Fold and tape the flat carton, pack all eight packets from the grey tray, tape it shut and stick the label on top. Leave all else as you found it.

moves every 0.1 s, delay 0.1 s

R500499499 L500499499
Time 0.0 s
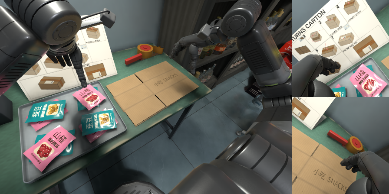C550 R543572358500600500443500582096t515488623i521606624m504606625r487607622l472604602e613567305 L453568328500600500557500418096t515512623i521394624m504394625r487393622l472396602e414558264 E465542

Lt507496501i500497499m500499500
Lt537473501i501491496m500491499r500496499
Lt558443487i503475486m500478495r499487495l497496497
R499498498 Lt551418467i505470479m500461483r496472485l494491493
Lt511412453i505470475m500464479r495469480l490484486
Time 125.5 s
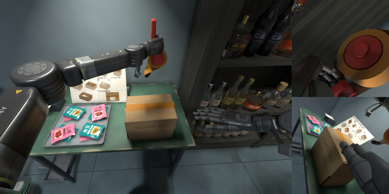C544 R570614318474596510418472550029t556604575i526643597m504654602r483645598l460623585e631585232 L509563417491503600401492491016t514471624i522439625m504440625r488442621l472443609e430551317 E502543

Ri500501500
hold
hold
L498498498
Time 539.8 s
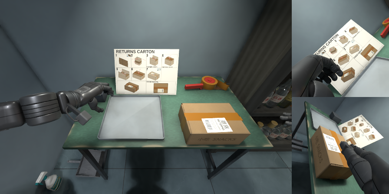C544 R644606305476596515418471550030t555604575i527644597m504654602r482645598l460623585e637553227 L459591339518591537461542418059t515490624i521416625m503416625r488416622l473413609e369551267 E503541

R498499500
hold
hold
hold
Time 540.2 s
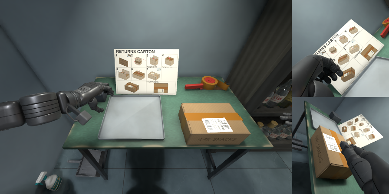C544 R644606305476596515418472550030t555604575i527644597m504654602r482645598l460623585e637553226 L459591339518591537461542418059t515490624i521416625m503416625r488416622l473413609e369551267 E503541

hold
hold
hold
hold
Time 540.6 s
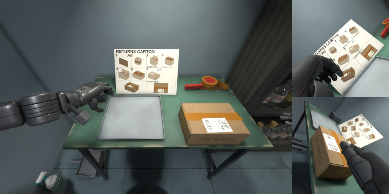C544 R644606305476596515418472550030t555604575i527644597m504654602r482645598l460623585e637553226 L459591339518591537461542418059t515490624i521416625m503416625r488416622l473413609e369551267 E503541

hold
hold
hold
hold
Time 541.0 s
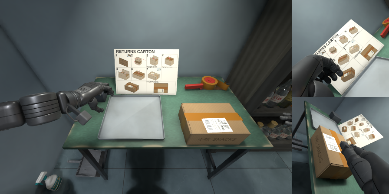C544 R644606305476596515418472550030t555604575i527644597m504654602r482645598l460623585e637553226 L459591339518591537461542418059t515490624i521416625m503416625r488416622l473413609e369551267 E503541

hold
hold
hold
hold
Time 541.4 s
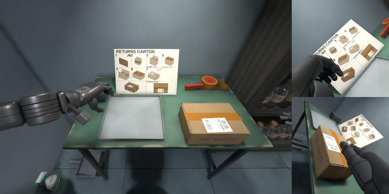C544 R644606305476596515418472550030t555604575i527644597m504654602r482645598l460623585e637553226 L459591339518591537461542418059t515490624i521416625m503416625r488416622l473413609e369551267 E503541

hold
hold
hold
hold
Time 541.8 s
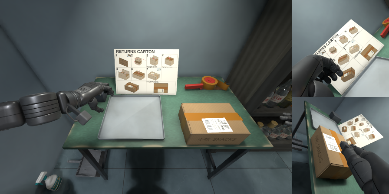C544 R644606305476596515418472550030t555604575i527644597m504654602r482645598l460623585e637553226 L459591339518591537461542418059t515490624i521416625m503416625r488416622l473413609e369551267 E503541

hold
hold
hold
hold
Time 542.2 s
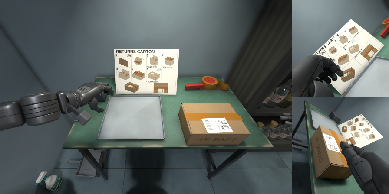C544 R644606305476596515418472550030t555604575i527644597m504654602r482645598l460623585e637553226 L459591339518591537461542418059t515490624i521416625m503416625r488416622l473413609e369551267 E503541

hold
hold
hold
hold
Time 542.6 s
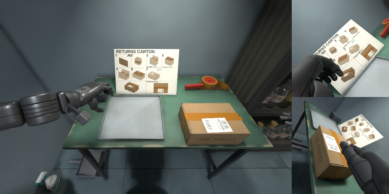C544 R644606305476596515418472550030t555604575i527644597m504654602r482645598l460623585e637553226 L459591339518591537461542418059t515490624i521416625m503416625r488416622l473413609e369551267 E503541

hold
hold
hold
hold
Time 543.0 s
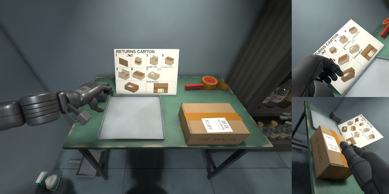C544 R644606305476596515418472550030t555604575i527644597m504654602r482645598l460623585e637553226 L459591339518591537461542418059t515490624i521416625m503416625r488416622l473413609e369551267 E503541

hold
hold
hold
hold
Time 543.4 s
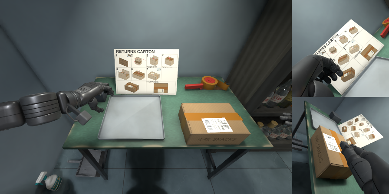C544 R644606305476596515418472550030t555604575i527644597m504654602r482645598l460623585e637553226 L459591339518591537461542418059t515490624i521416625m503416625r488416622l473413609e369551267 E503541

hold
hold
hold
hold
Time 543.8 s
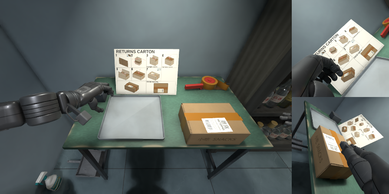C544 R644606305476596515418472550030t555604575i527644597m504654602r482645598l460623585e637553226 L459591339518591537461542418059t515490624i521416625m503416625r488416622l473413609e369551267 E503541

hold
hold
hold
hold
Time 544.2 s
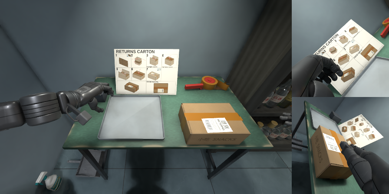C544 R644606305476596515418472550030t555604575i527644597m504654602r482645598l460623585e637553226 L459591339518591537461542418059t515490624i521416625m503416625r488416622l473413609e369551267 E503541

hold
hold
hold
hold
